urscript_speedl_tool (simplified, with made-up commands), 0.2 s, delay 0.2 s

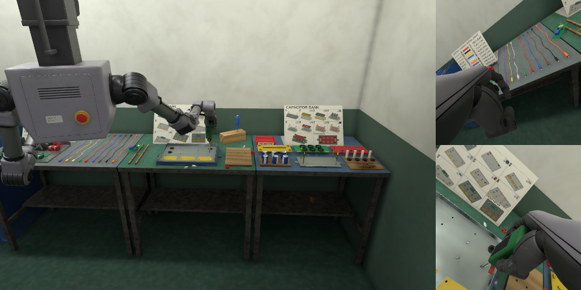R -70 636 1681, 0 100 1, 1 -1 100, 35, tips 16 20 124, 23 71 126, 5 71 125, -13 69 121, -32 65 109. L -928 592 1363, 0 100 0, 20 0 -98, 6, tips 16 -31 108, 22 -61 109, 5 -43 74, -11 -40 66, -27 -38 60. Base. Camera 1599, 0 40 92, 100 1 0

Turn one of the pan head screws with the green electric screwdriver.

right: speedl(in_tool([0.004, -0.001, -0.008, 0.00, 0.00, 0.00]), a=5)
right: rq_move(201)
right: set_thumb([0.000, 0.000, 0.000])
right: set_index([0.000, 0.000, 0.000])
right: set_middle([0.000, 0.000, 0.000])
right: set_ring([0.000, 0.000, 0.000])
right: set_little([0.000, 0.000, 0.000])
left: speedl(in_tool([0.000, 0.000, 0.000, 0.00, 0.00, 0.00]), a=5)
left: rq_move(239)
left: set_thumb([0.000, 0.000, 0.000])
left: set_index([0.000, 0.000, 0.000])
left: set_middle([0.000, 0.000, 0.000])
left: set_ring([0.000, 0.000, 0.000])
left: set_little([0.000, 0.000, 0.000])
set_base([0.000, 0.000, 0.00])
